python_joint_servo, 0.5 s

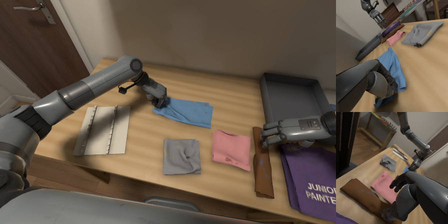R joints -22 69 19 131 105 -80 -59, 364 -316 112, 1 -1 -100, 10 99 -1, 60, tips 17 9 124, 27 84 125, 6 85 125, -16 85 121. L joints 39 47 -43 94 93 -69 -59, 542 114 18, 0 -5 -100, 9 99 -5, 0, tips 16 -36 124, 23 -45 123, 6 -49 125, -13 -47 121. Torso joints 597. Base. Head 8 55. Camera 120 10 581, 57 8 -82, 14 -99 0
right.servo_j([-0.383, 1.204, 0.332, 2.284, 1.826, -1.390, -1.025])
right.gripper.move(0.060)
right.move_thumb(0.017, 0.009, 0.124)
right.move_index(0.027, 0.084, 0.125)
right.move_middle(0.006, 0.085, 0.125)
right.move_ring(-0.016, 0.085, 0.121)
left.servo_j([0.674, 0.824, -0.753, 1.648, 1.625, -1.206, -1.023])
left.gripper.move(0.000)
left.move_thumb(0.016, -0.036, 0.124)
left.move_index(0.023, -0.045, 0.123)
left.move_middle(0.006, -0.049, 0.125)
left.move_ring(-0.013, -0.047, 0.121)
torso.move(0.597)
base.move(0.000, 0.000, 0.000)
head.move(0.139, 0.961)

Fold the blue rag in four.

right.servo_j([-0.379, 1.205, 0.329, 2.282, 1.826, -1.390, -1.025])
right.gripper.move(0.059)
right.move_index(0.027, 0.085, 0.125)
left.servo_j([0.674, 0.814, -0.760, 1.641, 1.620, -1.203, -1.021])
left.move_thumb(0.019, -0.057, 0.117)
left.move_index(0.022, -0.039, 0.119)
left.move_middle(0.006, -0.042, 0.122)
left.move_ring(-0.012, -0.047, 0.120)
